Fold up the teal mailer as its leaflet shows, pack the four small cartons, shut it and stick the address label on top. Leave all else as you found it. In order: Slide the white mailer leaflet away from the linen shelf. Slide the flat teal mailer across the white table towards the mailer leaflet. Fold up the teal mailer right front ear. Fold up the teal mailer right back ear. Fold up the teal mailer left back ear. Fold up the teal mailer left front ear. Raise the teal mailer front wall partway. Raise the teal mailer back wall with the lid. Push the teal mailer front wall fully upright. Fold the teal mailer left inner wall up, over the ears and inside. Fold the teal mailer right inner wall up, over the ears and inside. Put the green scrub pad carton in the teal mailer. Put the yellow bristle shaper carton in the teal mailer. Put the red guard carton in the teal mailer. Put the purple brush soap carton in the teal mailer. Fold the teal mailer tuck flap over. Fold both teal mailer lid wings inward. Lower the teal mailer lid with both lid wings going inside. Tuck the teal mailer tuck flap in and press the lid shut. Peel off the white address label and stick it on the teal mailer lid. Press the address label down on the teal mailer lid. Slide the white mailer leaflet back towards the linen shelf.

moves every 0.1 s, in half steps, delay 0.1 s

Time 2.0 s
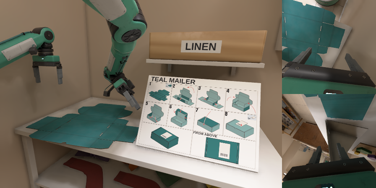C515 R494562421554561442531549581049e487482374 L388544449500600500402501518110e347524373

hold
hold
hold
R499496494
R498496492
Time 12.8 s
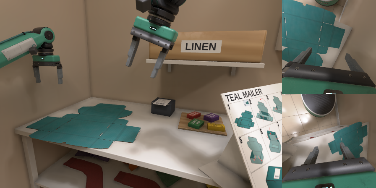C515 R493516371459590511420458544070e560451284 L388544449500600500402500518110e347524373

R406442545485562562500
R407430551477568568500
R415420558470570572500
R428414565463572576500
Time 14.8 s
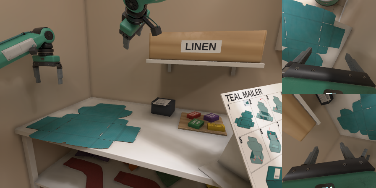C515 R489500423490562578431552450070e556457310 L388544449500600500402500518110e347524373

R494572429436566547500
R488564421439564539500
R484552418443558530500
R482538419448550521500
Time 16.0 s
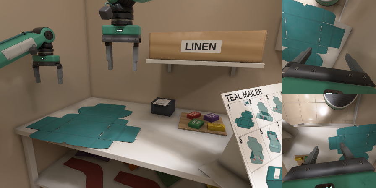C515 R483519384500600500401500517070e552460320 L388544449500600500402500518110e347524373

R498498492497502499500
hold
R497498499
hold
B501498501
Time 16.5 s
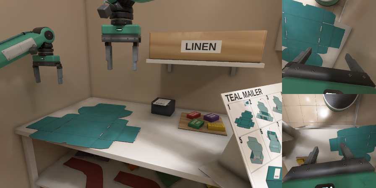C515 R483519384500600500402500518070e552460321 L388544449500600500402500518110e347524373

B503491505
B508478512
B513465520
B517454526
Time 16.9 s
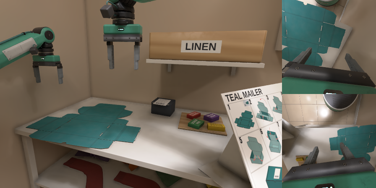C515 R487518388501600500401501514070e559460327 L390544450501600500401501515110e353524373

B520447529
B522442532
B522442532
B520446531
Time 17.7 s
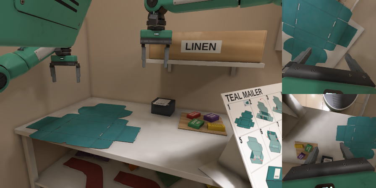C515 R512519412500600500400500499070e590460362 L406544458500600499400500499110e379524375

hold
hold
hold
hold
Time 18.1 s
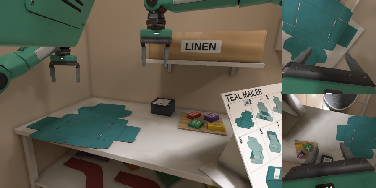C515 R511518412500600500400500499070e591460363 L405544458501600500400501499110e380524375

hold
hold
hold
hold
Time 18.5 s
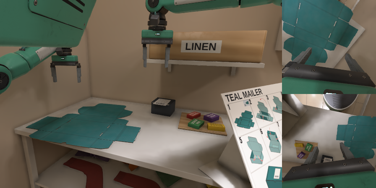C515 R512519412500600500400500499070e591460363 L406544458500600500400500499110e380524375

hold
hold
R479518492500504500460 L478528502502502499460
R456540484500508500460 L457560509506504500460
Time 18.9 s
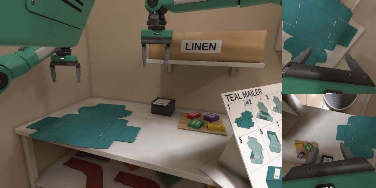C515 R510520412500600500400500500068e590461364 L404546458500600500400500500109e379525375

R434558480500512500460 L441582511508506500460
R427568478500512500460 L439584514510508499460
R430576477500512500472 L444586515512510498460
R434580476500512500500 L448588515514512498460
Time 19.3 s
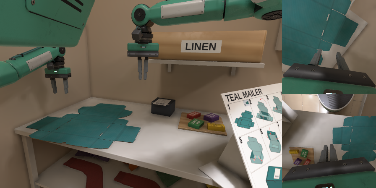C515 R496535408500600500400500508000e582470372 L392564462501600507400501505029e371529369

R439582478501512502500e452548535 L453590518516512497471
R442584480501510502500 L461590522518514499500
R447588483500510500500 L474580525518516499500
R451592483500508500500 L487562527518516499500
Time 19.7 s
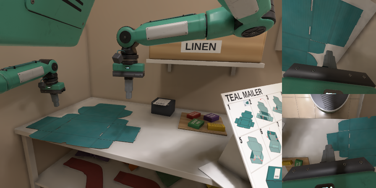C515 R484553404500600499401501516000e572481378 L384583467504598518401501515000e367532364

R458594485502508501500 L501540531516512499500
R464596486502506501500e459554508 L509526531513508500500
R472596490500504500500e462550505 L510518520508504500500
R479598492500504500500e462552499 L504524507
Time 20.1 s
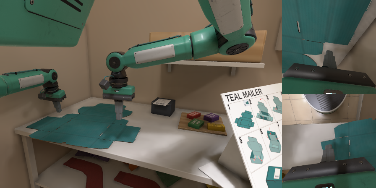C515 R476574401500600500402500521000e564493380 L385590473506596527402500522000e368531366

R486592494e471546494 L500528500
R493578496e477536492 L499528498
R497560497e481530493 L499518498
R501542498e488520495 L499504498
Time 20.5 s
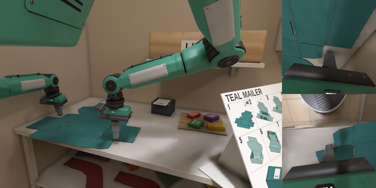C515 R474592400500600500402500522000e558501379 L385595473506596527402500522000e369531366

R499534498e491516497
R500528500e491512498
R498516499
hold
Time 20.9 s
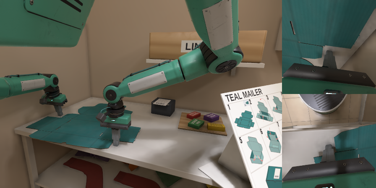C515 R474596400500600500402500522000e557504378 L385595473506596527402500522000e369531366

R500506500
hold
R499506502 L501504496
R493504511 L507504488
R489504520 L513502480
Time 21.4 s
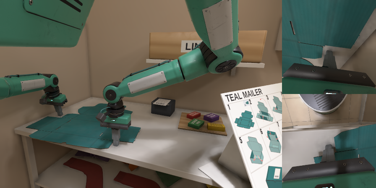C515 R474596400501600499402501522000e556504378 L386595473506596528402499522000e369531366

R491504519 L519502480
R501502510502502501500 L521502485498502499500
R515502502 L530502489
R531502493500502500500 L543502489499504498500
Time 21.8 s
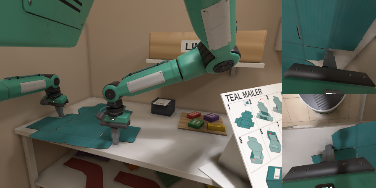C515 R474596403500600500403500523000e556504378 L389595470506596527403499522000e370533363

R549502481500504500500 L559504487499504498500
R559502474 L569504486499504498500
R561502474500504500500 L576504484499504498500
R559502474499504498500e539484476 L577504485499504498500
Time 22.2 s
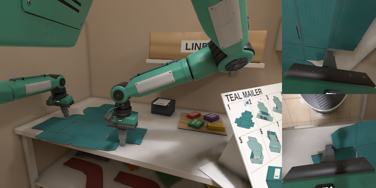C515 R484596399499600500403499525000e565502373 L400595468506596527403499525000e375534362

R551502476e534484480 L567504488499504498500
R542502481499502498500e526486484 L558504491
R531502486 L545504491
R522500489499502498500 L531500493499502498500
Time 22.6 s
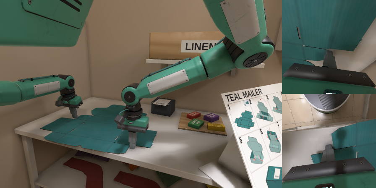C515 R493596395499600500404499527000e572498369 L411595466506596527404498527000e380535362

R516488489 L516486497
R507474488500500500540 L509470495
R485464492501500504540 L516460476503500497500
R467464495502500506540 L534462452
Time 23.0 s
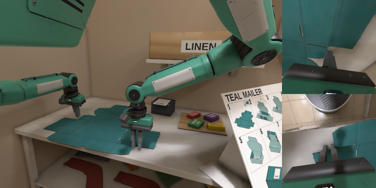C515 R494592393499600500404499528034e575497367 L415590464507596527404499528000e381536360

R456472501502500508522 L554472436496500499500
R457484504502500508500 L565482432487500504540
R472494504502500506500 L574492434473500508540
L577494437464500511540
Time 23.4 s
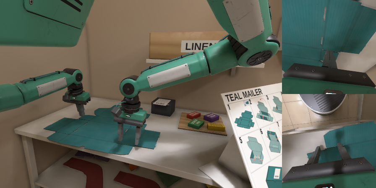C515 R486589394494600502404493528056e573498369 L428587450505598518404500528021e387539355

L577496444467500510540
L574500449477500507540
L559508461489500503540
L541516475496500501530
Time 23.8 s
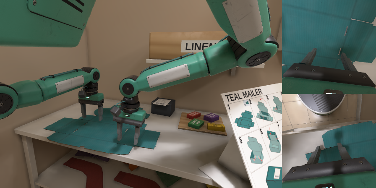C515 R486589394493600502404493528056e573498369 L443587441499600501404499528100e398536358

L519514488
L507504494499500498500
hold
hold
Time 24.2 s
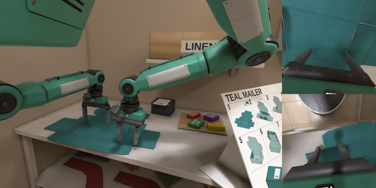C515 R486589394493600502404493528056e572498369 L446589439500600500404500528110e400536357

L498498499
hold
hold
L497496497
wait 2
L498498499
hold
R498504499 L498508499
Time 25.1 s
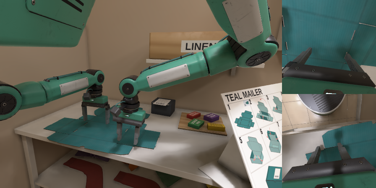C515 R486589394493600502404493528056e573498369 L446589439500600500404500528110e400536357

R497514497 L497528497
R497522497 L495540497
R495524497 L496542499
R495524497e489508505 L496530499
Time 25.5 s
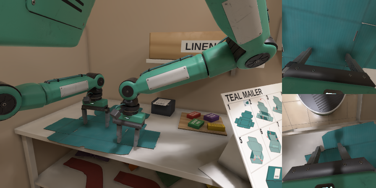C515 R486592394493600502404493528056e571500368 L445595439500600500404500528110e400536357

R495524497500502500500
R496520501 L495522497
hold
hold
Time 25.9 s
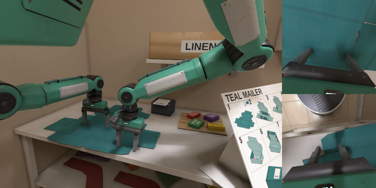C515 R485596393494600502404494528056e569501369 L445595439501600500404501528109e400536358

R490506503
R485506505 L497524497
R481506506
R477502507
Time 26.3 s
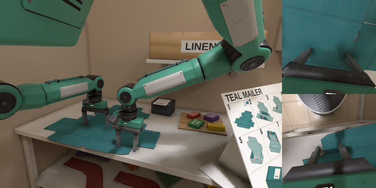C515 R485596394495600501404495529058e568502370 L445595439501600500404501528109e400536358

R481494506502500508500 L497524497
R491486505505500511500
R491474505507500515500
R489464505505498517500
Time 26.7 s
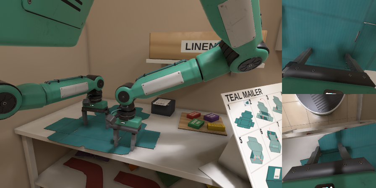C515 R483595394492600503405491529057e570501369 L445595439501600500404501528109e400536358

R483458507506498519500
R478454509508500519500
R464452513508500519500e511484501
R451454517506500519500
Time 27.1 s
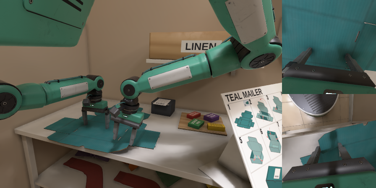C515 R481586395480598506406480528057e574498367 L445595439501600500404501528109e400536358

R435464521507498525500
R426482526511498528482
R419510529510498526500
R418540527509498522500
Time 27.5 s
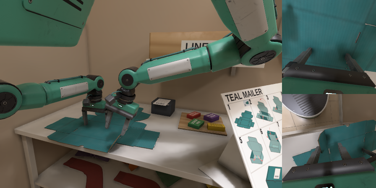C515 R470577398467594510410465527040e572498369 L445595439501600501404501528109e400535358

R437568521503500511500
R456578515501500504500e451542510
R467546510502500499500
R483532507501500496500
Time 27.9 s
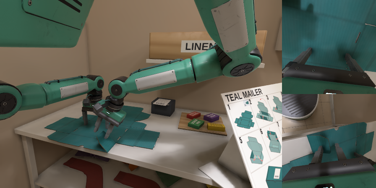C515 R456589402461591512412460526040e562507372 L445595439501600500404501528109e400536358

R501506518
R523478535
R553464545499500496500
R576466544498500492500
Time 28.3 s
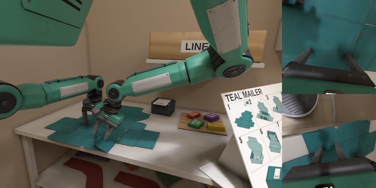C515 R459588407463592511412461526040e564503373 L445595439501600500404501528109e400535358

R590474548500500487500e540450503
R592486550503502480516e532456503
R590492557507504475500e518466505
R584498565510506472500e509474508
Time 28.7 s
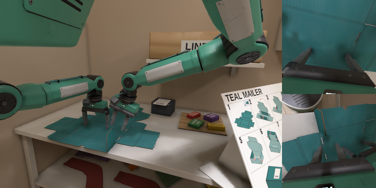C515 R478583418473596513408471527056e571494373 L445595439501600500404501528109e400536358

R577506575513506473500e496482516
R566514582513504473500
R558524583512502476500
R550532577513502480500
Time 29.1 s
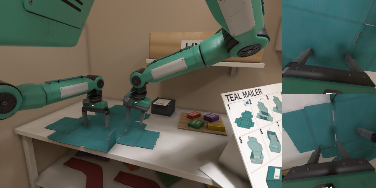C515 R494585434493597522405487528056e568492377 L445595439501600500404501528109e400536358

R531536549509502487500
R515536523
R502534506501500498500
R500528500
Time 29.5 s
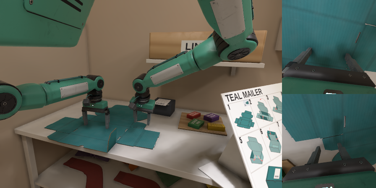C515 R500593443500596526404493528056e564495378 L445595439501600500404501528109e400536358

R498516499
R498506499
hold
hold
